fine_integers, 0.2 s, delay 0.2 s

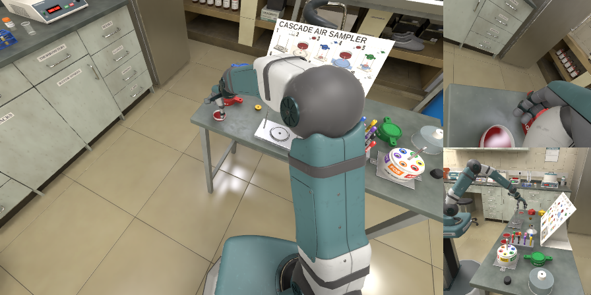R 600 321 850, 0 0 -100, 87 49 0, 68, tips 15 5 125, 21 88 126, 4 89 125. Base. Head 12 54. Camera 11 188 1419, 57 12 -81, 20 -98 0
60037,32081,84969,15809,27124,-28,6842,1458,512,12502,2113,8849,12575,414,8860,12537,0,0,0,2045,9485

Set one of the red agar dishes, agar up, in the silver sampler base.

60168,32103,84000,15807,27105,-28,6831,1465,491,12499,2109,8868,12574,413,8878,12539,3,0,0,2045,9485
